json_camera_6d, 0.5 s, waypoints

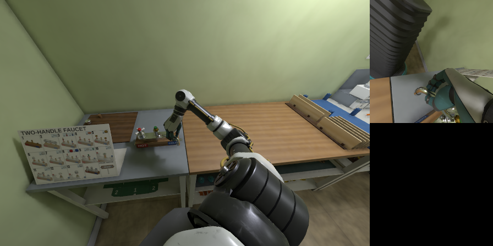R -55 79 682, 0 74 67, -63 52 -57, 11, tips 15 34 124, 23 60 125, 6 60 125, -9 40 60, -21 39 54. Base. Head -48 42. Camera 689, 0 -74 -67
{"arm": {"position": [-0.055, 0.079, 0.682], "rotation": [0.774, 0.427, -0.466, -0.633, 0.519, -0.575], "gripper": 0.011, "thumb": [0.015, 0.034, 0.124], "index": [0.023, 0.060, 0.125], "middle": [0.006, 0.060, 0.125], "ring": [-0.009, 0.040, 0.060], "little": [-0.021, 0.039, 0.054]}, "base": [0.000, 0.000, 0.000], "head": [-0.837, 0.733]}

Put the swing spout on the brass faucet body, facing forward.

{"arm": {"position": [-0.067, 0.087, 0.672], "rotation": [0.706, 0.478, -0.523, -0.708, 0.472, -0.525], "gripper": 0.000, "thumb": [0.016, 0.046, 0.120], "index": [0.023, 0.055, 0.123], "middle": [0.006, 0.053, 0.122], "ring": [-0.010, 0.041, 0.057], "little": [-0.021, 0.040, 0.052]}, "base": [0.000, 0.000, 0.000], "head": [-0.835, 0.733]}
